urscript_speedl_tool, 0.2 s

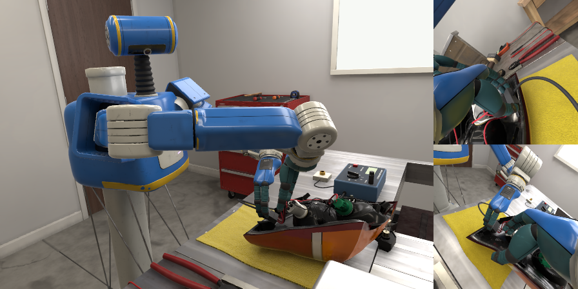R 136 318 620, -26 96 -1, 31 10 94, 58, tips 15 10 124, 21 83 126, 4 83 125. L 107 391 715, 1 99 -16, 31 15 94, 40, tips 16 -18 124, 21 -73 125, 5 -73 125. Base. Camera 489, -2 27 96, 100 6 0

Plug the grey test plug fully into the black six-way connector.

speedl(in_tool([0.000, 0.000, 0.000, 0.00, 0.00, 0.00]), a=5) # right
rq_move(101) # right
set_thumb([0.000, 0.000, 0.000]) # right
set_index([0.000, 0.000, 0.000]) # right
set_middle([0.000, 0.000, 0.000]) # right
speedl(in_tool([0.005, -0.009, -0.016, -0.17, -0.11, 0.06]), a=5) # left
rq_move(189) # left
set_thumb([0.000, 0.000, 0.000]) # left
set_index([0.000, 0.000, 0.000]) # left
set_middle([0.000, 0.000, 0.000]) # left
set_base([0.000, 0.000, 0.00])
